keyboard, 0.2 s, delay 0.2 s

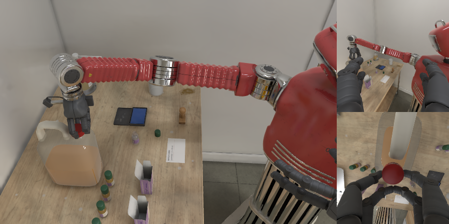R -284 703 638, -3 100 -1, -15 0 99, 39, tips 18 -27 146, 18 28 146, -18 5 139, -18 -4 139. L 283 477 348, -38 7 92, 93 -1 38, 126, tips 18 74 147, 18 -74 147, -18 -74 147, -18 74 147. Camera 967, 0 70 71, 100 0 0

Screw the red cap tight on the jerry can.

R> a2 s5 e17 x15
